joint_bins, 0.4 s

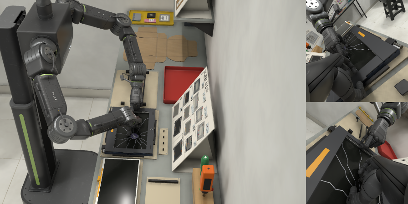R joints 32 53 -59 101 81 -49 -45, 430 -167 7, 0 1 -100, 25 97 1, 20, tips 14 16 90, 14 62 91, 5 37 62, -8 34 55, -18 33 50. L joints 64 27 -99 92 83 -37 -29, 427 -25 14, 0 0 -100, -1 100 0, 12, tips 15 -22 90, 15 -56 92, 5 -38 53, -8 -34 48, -18 -34 43. Torso joints 768. Base. Camera 585 -1557 1340, -3 77 -64, 100 6 2

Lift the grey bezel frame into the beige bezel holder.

128 128 128 128 128 128 128 81 128 128 128 128 128 128 128 128 128 128 128 128 128 128 128 128 129 128 129 128 127 128 0 128 131 129 127 125 130 128 129 131 128 127 129 128 129 129 128 128 128 128
